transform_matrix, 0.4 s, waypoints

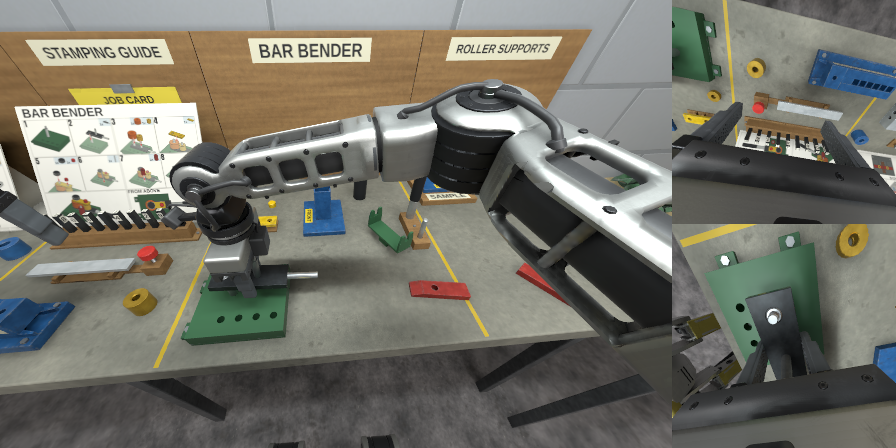R 364 133 71, 1 1 -100, 100 3 1, 44. L 361 432 196, 18 0 -98, 0 100 0, 110. Base. Head -3 42. Camera 121 -6 413, 74 -4 -67, -5 -100 0
right matrix: -0.034 0.999 0.007 0.364 0.999 0.033 0.011 0.133 0.010 0.007 -1.000 0.071; gripper: 0.044
left matrix: -0.983 0.002 0.182 0.361 0.002 1.000 0.000 0.432 -0.182 0.001 -0.983 0.196; gripper: 0.110
base: 0.000 0.000 0.000
head: -0.053 0.733

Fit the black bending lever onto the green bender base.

right matrix: -0.037 0.999 0.003 0.364 0.999 0.037 -0.001 0.133 -0.001 0.003 -1.000 0.046; gripper: 0.034
left matrix: -0.984 0.002 0.179 0.363 0.002 1.000 -0.001 0.433 -0.179 -0.001 -0.984 0.195
